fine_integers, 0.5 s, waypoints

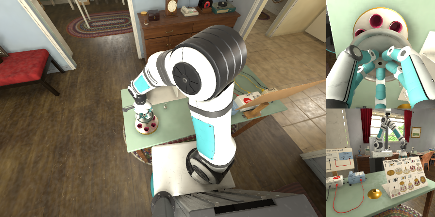R 401 255 151, 0 0 -100, 79 -61 0, 20, tips 0 -19 146, 16 -5 145, 10 14 146, -11 15 146, -17 -6 146. Base. Camera 10 181 836, 52 -6 -85, -12 -99 0
40123,25490,15131,28183,13866,3,2018,0,-1860,14603,1639,-525,14505,998,1442,14577,-1057,1474,14610,-1733,-586,14604,0,0,0

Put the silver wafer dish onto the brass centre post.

40165,25493,12253,28184,13867,10,574,0,-368,13725,245,74,13619,-68,-171,13482,-242,-519,13312,270,206,13307,-1,8,0
